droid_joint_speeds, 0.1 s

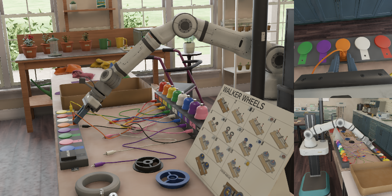R joints -78 62 67 57 12 -67, 195 823 847, -3 70 -71, 100 5 0, 21. Torso joints 492. Base. Camera -1252 827 1302, 95 -20 -26, -22 -97 -4

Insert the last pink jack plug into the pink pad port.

[0.00, 0.01, -0.01, -0.01, 0.00, 0.01, 0.77, 0.000, 0.000, 0.000, 0.00]
